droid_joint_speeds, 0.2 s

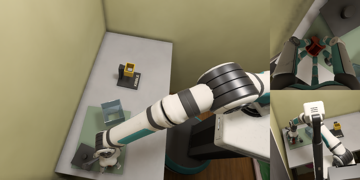R joints -35 57 79 14 41 118, 571 403 913, -3 17 -99, -7 -98 -17, 52, tips 0 -33 147, 33 -11 147, 20 28 147, -20 28 147, -33 -11 147. Torso joints 799. Base. Camera 491 407 1716, 9 -45 -89, -95 -32 6

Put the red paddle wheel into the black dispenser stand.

[0.00, 0.01, 0.00, 0.00, -0.01, -0.01, 0.79, 0.000, 0.022, -0.002, -0.032, 0.015, -0.002, -0.015, -0.022, 0.001, 0.015, -0.022, 0.001, 0.032, 0.015, -0.002, 0.000, 0.000, 0.000, 0.00]
